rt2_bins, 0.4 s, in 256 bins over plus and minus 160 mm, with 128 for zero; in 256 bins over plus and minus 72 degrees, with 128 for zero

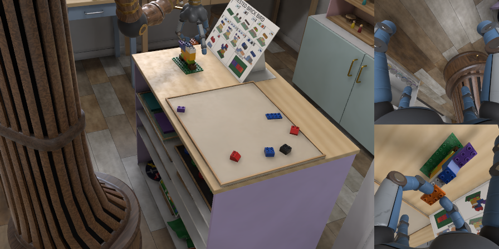R 696 -205 930, -1 0 -100, 80 -60 0, 25, tips 0 -22 163, 133 0 168, 0 22 163, -123 0 173. L 429 493 640, 0 0 -100, 85 -53 0, 195, tips 0 110 179, 110 0 179, 0 -110 179, -110 0 179. Base. Camera -848 -930 1787, 71 33 -62, 46 -89 5

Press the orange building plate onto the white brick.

0 131 131 114 128 128 130 242 128 129 127 124 128 130 128 127 126 131 128 130 128 128 128 128 128 128 0 128 128 128 128 128 128 128 128 128 128 128 128 128 128 128
